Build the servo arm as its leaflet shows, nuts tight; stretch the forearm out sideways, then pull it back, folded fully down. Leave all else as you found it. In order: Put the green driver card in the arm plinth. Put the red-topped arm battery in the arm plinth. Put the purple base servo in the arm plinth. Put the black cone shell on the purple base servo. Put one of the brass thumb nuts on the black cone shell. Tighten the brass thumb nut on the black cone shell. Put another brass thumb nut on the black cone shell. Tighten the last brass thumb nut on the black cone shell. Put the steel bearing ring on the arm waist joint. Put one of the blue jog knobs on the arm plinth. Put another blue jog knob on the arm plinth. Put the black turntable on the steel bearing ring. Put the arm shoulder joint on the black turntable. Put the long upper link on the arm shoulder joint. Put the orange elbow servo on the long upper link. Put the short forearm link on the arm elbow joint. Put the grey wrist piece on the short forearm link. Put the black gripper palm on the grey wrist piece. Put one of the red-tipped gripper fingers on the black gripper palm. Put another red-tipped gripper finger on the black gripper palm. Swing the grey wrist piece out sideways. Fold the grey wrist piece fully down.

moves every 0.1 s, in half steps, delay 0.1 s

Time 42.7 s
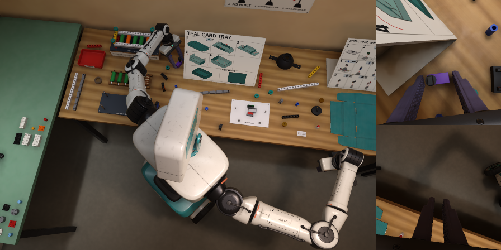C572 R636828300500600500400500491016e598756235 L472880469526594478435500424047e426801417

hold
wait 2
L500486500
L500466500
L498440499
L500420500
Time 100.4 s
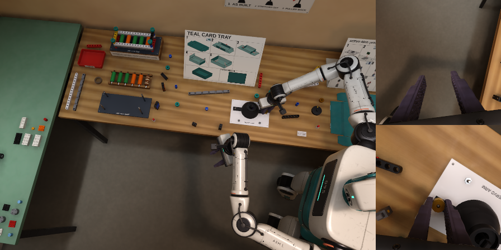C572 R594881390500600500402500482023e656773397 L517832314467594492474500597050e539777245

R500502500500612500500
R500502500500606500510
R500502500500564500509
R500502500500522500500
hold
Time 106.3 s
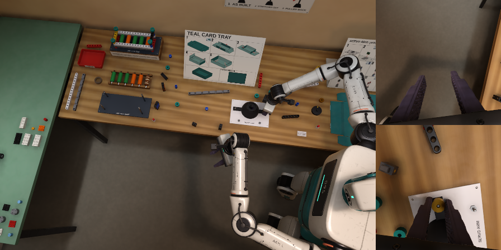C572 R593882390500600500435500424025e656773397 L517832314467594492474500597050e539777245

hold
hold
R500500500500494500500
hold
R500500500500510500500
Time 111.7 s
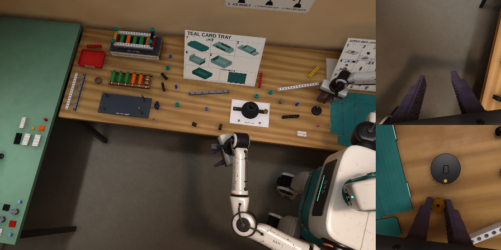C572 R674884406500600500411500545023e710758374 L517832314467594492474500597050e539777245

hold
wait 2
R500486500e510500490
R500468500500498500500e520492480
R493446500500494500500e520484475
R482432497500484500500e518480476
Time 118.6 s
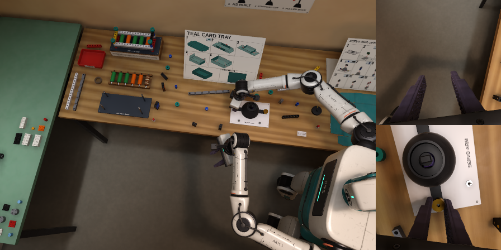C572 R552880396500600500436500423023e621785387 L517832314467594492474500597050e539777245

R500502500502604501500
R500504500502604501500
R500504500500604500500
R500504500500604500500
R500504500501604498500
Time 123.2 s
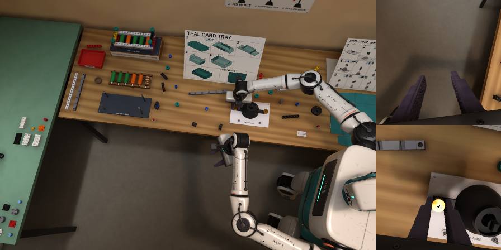C572 R552880396501600500594499467023e621785387 L517832314467594492474500597050e539777245

R500500500502614501500
R500500500502614501500
R500500500502612501500
R500500500502612501500
R500500500502614501500
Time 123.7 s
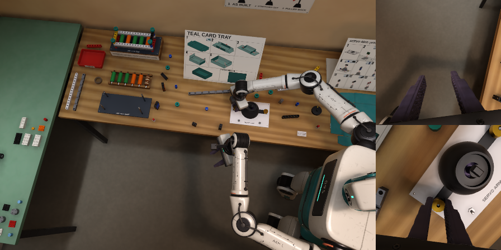C572 R552880396501600500514500401023e621785387 L517832314467594492474500597050e539777245

R500500500502614501500
R500500500503614500500
R500500500503614500500
R500502500503614500500
R500502500503614500500
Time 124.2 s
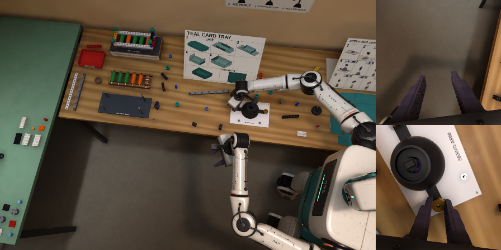C572 R552880396500600500418500443023e621786387 L517832314467594492474500597050e539777245

R500502500503614500500e496498499
R500502500503614500500
R500502500502614501500
R500502500500614500500
R500502500500606500510
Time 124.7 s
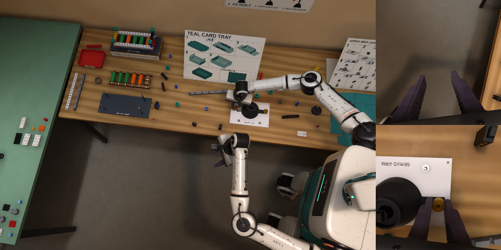C572 R552880396500600501407500537023e621786387 L517832314467594492474500597050e539777245

R500502500500564500509
R500502500500522500500
hold
R500498500500490500500
R502498501500450500500
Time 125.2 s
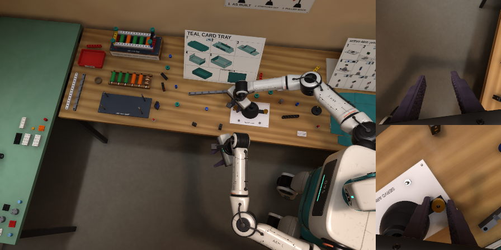C572 R552881396500600500437500578032e621787386 L517832314467594491474500597050e539777245

R499500502500408500500
R499500502500390500500
R500500500500388500500
R500500500500386500500
R500500500498386499500
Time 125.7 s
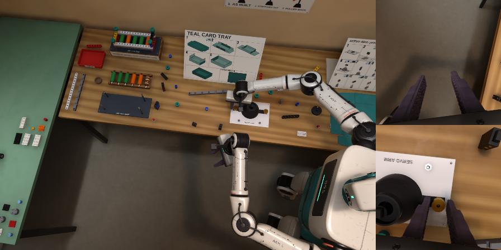C572 R552881396500600500400500508032e621786386 L517832314467594492474500597050e539777245

R500500500498386499500
R500500500500386500500e496490502
R498498499500386500500
R500498500500386500500
R500500500498388499500
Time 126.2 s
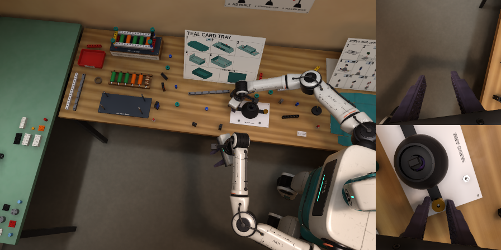C572 R552881396501600501447501415032e621785387 L517832314467594492474500597050e539777245

R499500502498388499500
R500500500498386499500
R500500500500386500500
R500500500500386500500
R500500500498386499500
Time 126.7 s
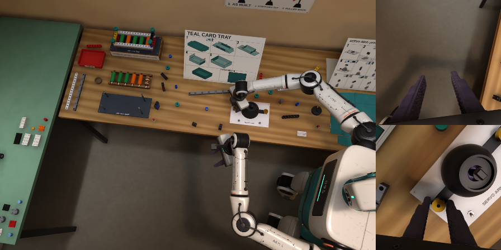C572 R552881396501600501551500414032e621784387 L517832314467594492474500597050e539777245

R500500500498386499500
R500500500498386499500
R500500500500388500500
R500500500500388500500
R500500500498386499500
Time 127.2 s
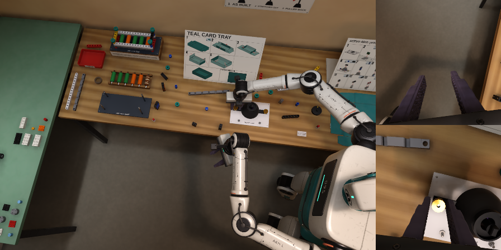C572 R552881396500600501600500506032e621784387 L517832314467594492474500597050e539777245

R500500500498394499481
R500500500500434500500
hold
hold
R500502500500500500500
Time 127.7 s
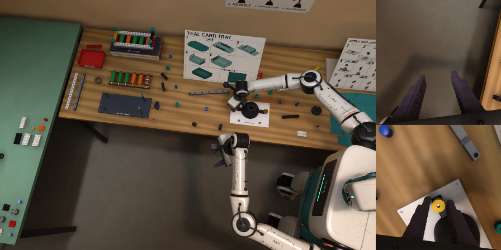C572 R552880396500600500570500571024e621784387 L517832314467594492474500597050e539777245

hold
hold
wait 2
R500502500500548500500
R500502500500598500500
R500502500500612500500e497496500
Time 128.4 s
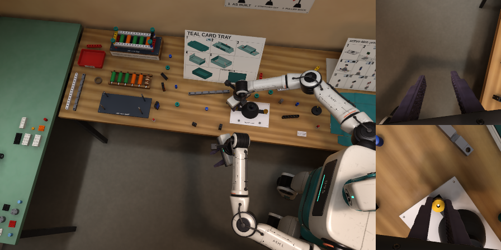C572 R552880396500600500586500551023e621784387 L517832314467594492474500597050e539777245

R500502500502614501500
R500502500502614501500
R500502500500614500500
R500502500500614500500
R500502500502614501500
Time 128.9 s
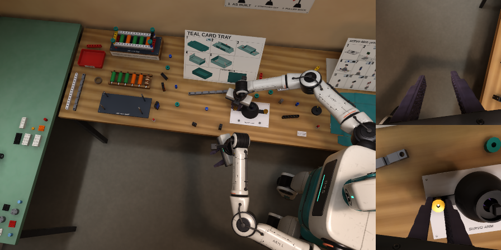C572 R552881396501600500585500447023e620784387 L517832313467594492474500597050e539777245

R500502500502614501500
R500502500502614501500
R500502500502614501500
R500502500502614501500
R500502500502614501500
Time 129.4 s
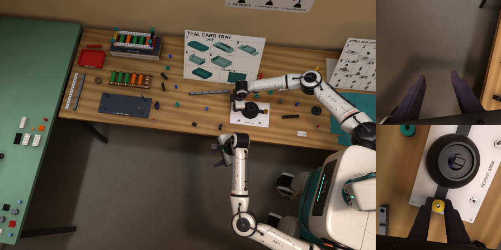C572 R552881396500600500481500402023e621785387 L517832314467594492474500597050e539777245

R499502502503614500500
R499502502503614500500e497496498
R499502502503614500500
R499502502503614500500
R499502502503614500500
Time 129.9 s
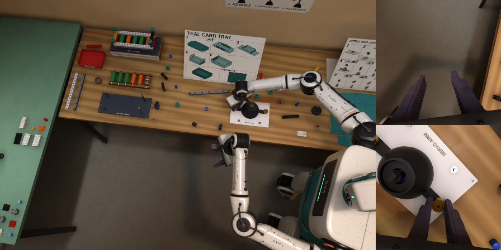C572 R552881396500600500407500462023e621785386 L517832313467594492474500597050e539777245

R499502502503614500500
R499502502503614500500
R500502500503614500500
R500502500502606501510
R500502500502566501509
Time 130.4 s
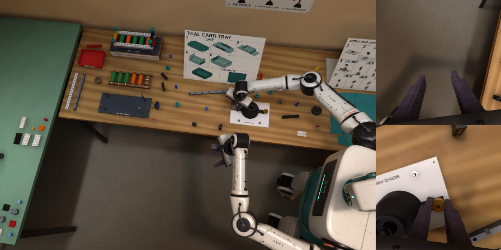C572 R552881396500600500424500565023e621786386 L517832314467594492474500597050e539777245

R500502500500522500500
hold
hold
hold
R500498500500492500500
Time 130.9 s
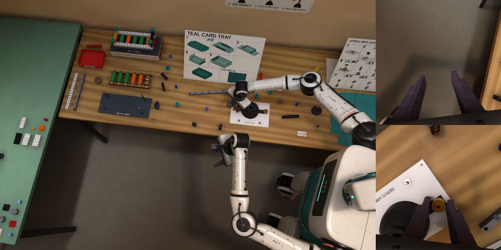C572 R552881396500600500437500578032e621787386 L517832314467594492474500597050e539777245

R500500500500452500500
R499500502500408500500
R499500502500390500500
R500500500500388500500
R500500500500386500500
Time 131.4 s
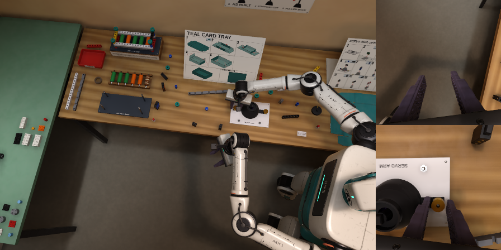C572 R552881396500600500400500509032e621786386 L517832314467594492474500597050e539777245

R500500500500386500500
R500500500500386500500
R500498500500386500500e498490503
R499498502498386499500
R500500500498388499500
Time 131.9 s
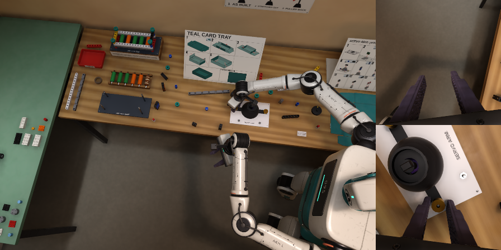C572 R552881396500600501438501422032e621785387 L517832314467594491474500597050e539777245

R500502500500388500500
R500500500500386500500
R500500500498386499500
R500500500498386499500
R500500500500386500500
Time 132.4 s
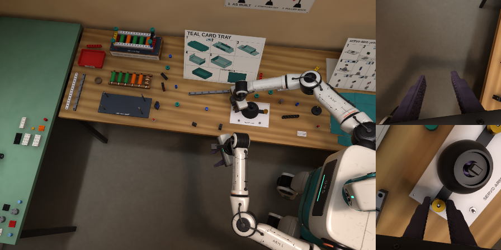C572 R552881396501600500550500414032e620785386 L517832314467594492474500597050e539777245

R500500500500386500500
R500500500498386499500
R500500500498388499500
R500500500500388500500
R500500500500386500500
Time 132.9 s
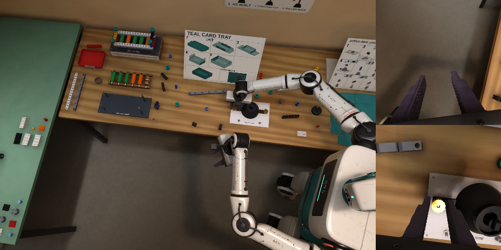C572 R552881396500600500600500494032e620785386 L517832314467594492474500597050e539777245

R500500500500386500500
R500500500498394499481
R500500500501434498500
R500500500501478498500
hold
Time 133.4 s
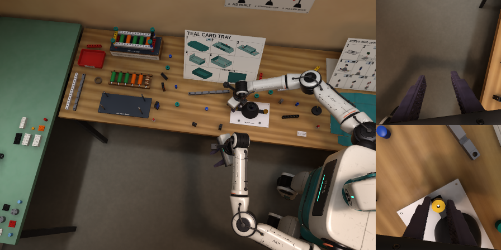C572 R552881396501600501571499571032e620784387 L517832314467594492474500597050e539777245

hold
hold
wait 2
R500500500499548502500
R500500500500596503500e500494503
R500500500502612501500
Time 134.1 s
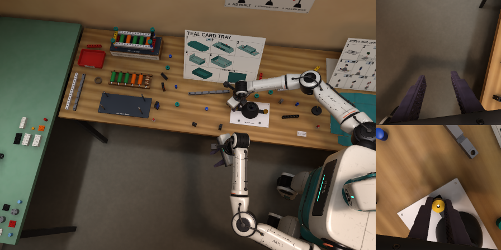C572 R552881396501600500581499559023e620785386 L517832314467594492474500597050e539777245

R500500500502614501500
R500500500502614501500
R500500500502614501500
R500500500502614501500
R500500500502614501500
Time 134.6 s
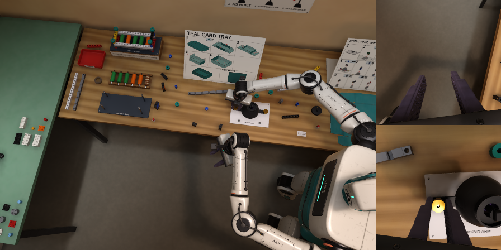C572 R552881396501600500590499456023e620784386 L517832314467594491474500597050e539777245

R500500500502614501500
R500500500502612501500
R500500500502612501500
R500500500502614501500
R500500500502614501500
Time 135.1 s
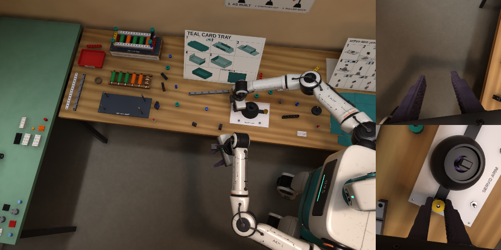C572 R552881396501600500502500400023e620785386 L517832314467594491474500597050e539777245

R500500500503614500500
R499500502503614500500e497496500
R499500502503614500500
R499500502503614500500
R500500500503614500500
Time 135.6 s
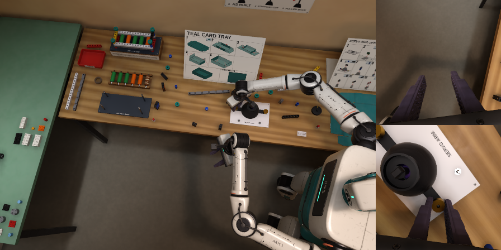C572 R552881396500600499412500453023e621785386 L517832313467594492474500596050e539777245

R500500500503614500500
R500500500503614500500
R500500500503614500500
R500500500500606500510
R500500500500566500509
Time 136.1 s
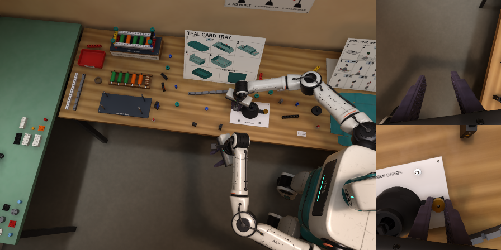C572 R552881396500600500424500565023e621787386 L517832314467594492474500597050e539777245

hold
hold
hold
hold
R500500500500492500500
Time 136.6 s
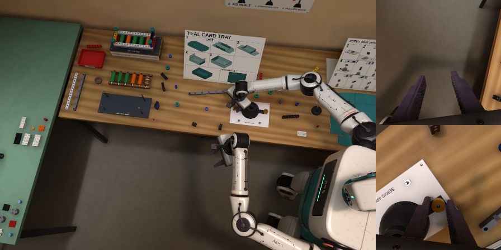C572 R552881396500600500437500578032e621787386 L517832314467594492474500597050e539777245

R500500500500452500500
R500500500500408500500
R500500500500390500500
R500500500500388500500
R500500503500386500500
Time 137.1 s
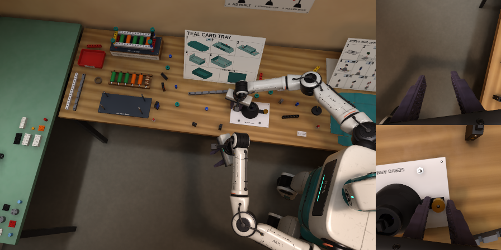C572 R552881396500600500402500520032e621786386 L517832314467594492474500597050e539777245

R499500502498386499500e496490499
R500500500498386499500
R498500499500386500500
R500500500500386500500
R500500500500386500500
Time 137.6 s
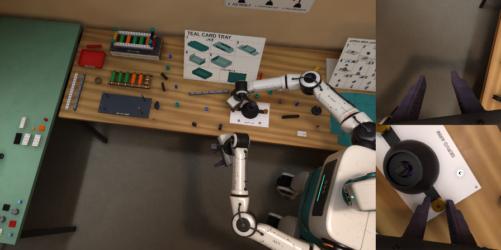C572 R552881396500600500429501429032e620785386 L517832314467594492474500597050e539777245

R502500501500388500500
R500500500498388499500
R500500500498386499500
R500500500500386500500
R500500500500386500500
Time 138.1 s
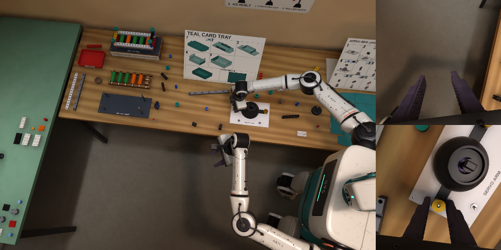C572 R552881396500600500541500409032e621785387 L517832314467594492474500597050e539777245

R500500500498386499500
R500500500498386499500
R500500500500386500500
R500500500500388500500
R500500500500388500500
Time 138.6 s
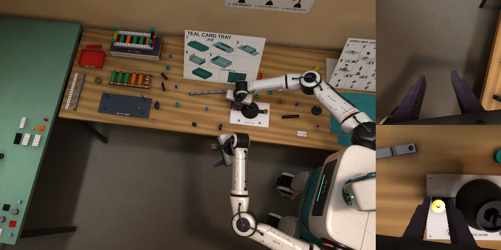C572 R552881396500600500599500484032e621785387 L517832314467594492474500597050e539777245

R500500500500386497500
R500500500500394497482
R498500499500434500500
hold
R502500501500496500500
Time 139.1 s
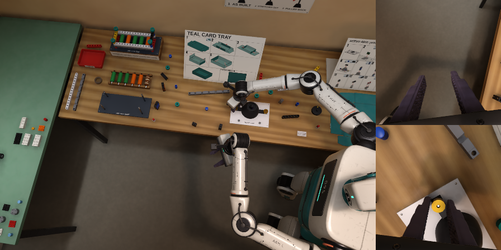C572 R552881396500600501572499570032e620785386 L517832314467594492474500597050e539777245

R500500500
hold
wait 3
R500500500500550500500e497494500
R500500500500598500500
R500500500500612500500
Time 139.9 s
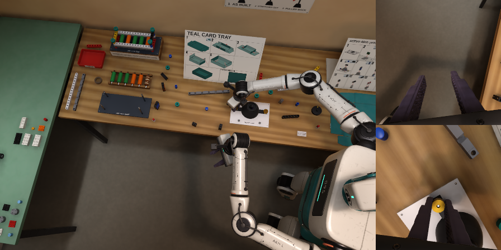C572 R552881396500600501581499559023e620784387 L517832314467594492474500597050e539777245

R500500500502614501500
R500500500502614501500
R500500500502614501500
R500500500502614501500
R500500500502614501500
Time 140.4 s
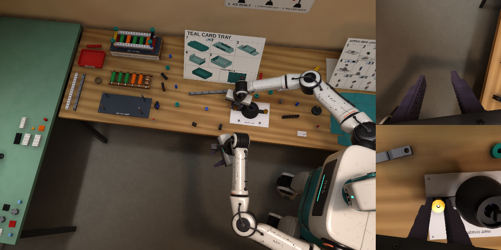C572 R552881396501600500590500456023e620785386 L517832314467594492474500597050e539777245

R500500500502614501500
R500500500502614501500
R500500500502614501500
R500500500502614501500e499496502
R500500500503614500500
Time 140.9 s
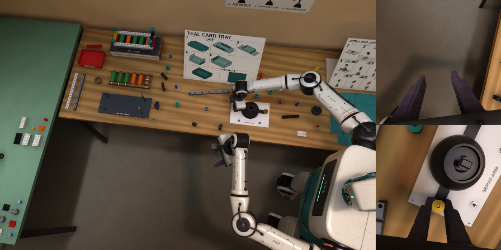C572 R552881396501600500501500400023e621786386 L517832314467594491474500597050e539777245

R499500502503614500500
R499500502503614500500
R499500502503614500500
R499500502503614500500
R499500502503614500500
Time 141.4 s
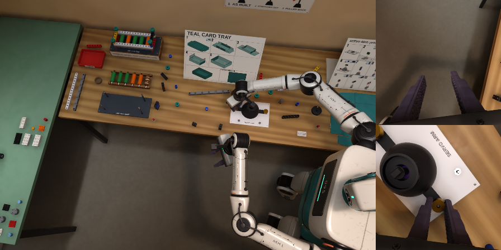C572 R552881396500600499412500453023e621786386 L517832314467594492474500597050e539777245

R499500502503614500500
R499500502503614500500
R500500500503614500500
R500500500503606500510
R500500500500564500509
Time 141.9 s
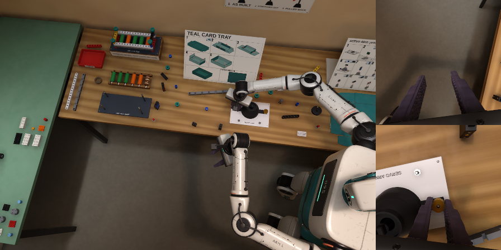C572 R552881396500600500418500557023e621787386 L517832314467594492474500597050e539777245

R500500500500522500500
hold
R500500500500492500500
R500500500500454500500
R500500500500414500500
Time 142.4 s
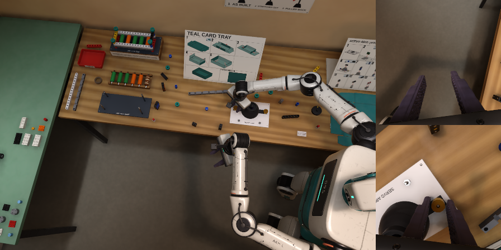C572 R552881396500600500436500577032e621787386 L517832314467594492474500597050e539777245

R500500500500396500500e496490502
R500500500500394500500
R500500500500394500500
R500500500498394499500
R500500500498394499500
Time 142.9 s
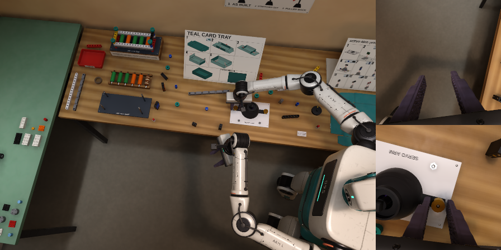C572 R552881396500600501400500494032e621786386 L517832314467594492474500597050e539777245

R500500500500394500500
R500500500500394500500
R500500500500394500500
R500500500500394500500
R502500501500394500500
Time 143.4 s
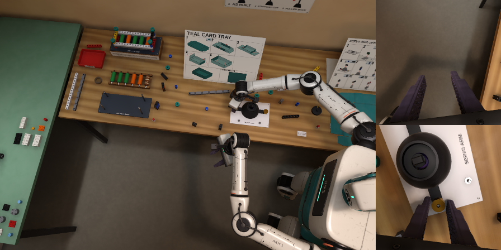C572 R552881396500600500453501412032e620785386 L517832314467594492474500597050e539777245

R502500501498394499500
R500500500498394499500
R498500499500394500500
R498500499500392500500
R500500500500394500500
